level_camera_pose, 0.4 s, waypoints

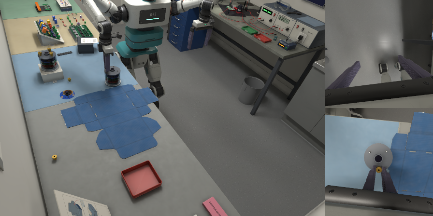R -243 827 1207, 0 100 0, 45 0 -89, 18. L 315 713 1400, 0 100 0, -86 0 -51, 128. Base. Camera 948, 8 68 73, 99 -11 0
R439707552500600500545500411018 L579678600500600500414500449128 B500500500

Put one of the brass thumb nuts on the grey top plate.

R439707552500600500470499404028
